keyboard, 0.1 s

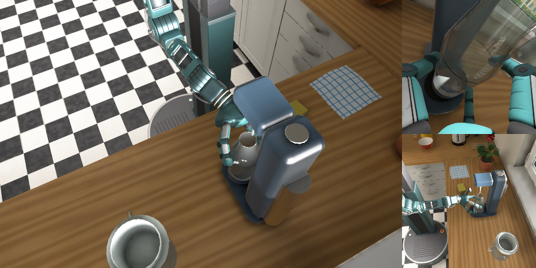R 67 714 330, 9 41 -91, -99 -1 -10, 88, tips 0 -62 152, 41 24 152, -41 24 152. Camera 1693, -4 86 50, 100 4 0

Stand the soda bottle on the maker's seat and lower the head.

> d2 f2 w1 x15
